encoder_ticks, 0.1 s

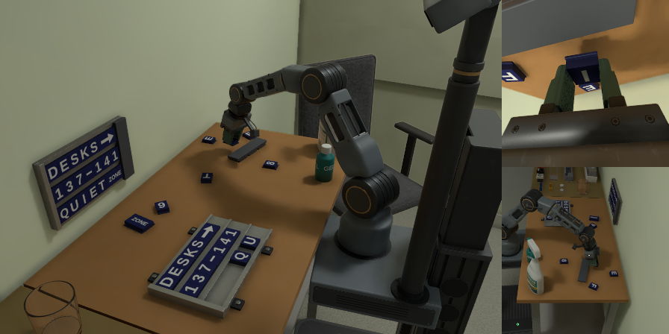R joints 32 30 85 4 47 -11, 545 -292 58, 29 -12 -95, 40 92 0, 33. Torso joints 467. Base. Camera 111 970 690, 24 -84 -49, -96 -27 0
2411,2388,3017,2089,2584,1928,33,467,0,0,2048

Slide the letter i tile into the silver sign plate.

2369,2289,3168,2089,2538,1940,24,467,0,0,2048
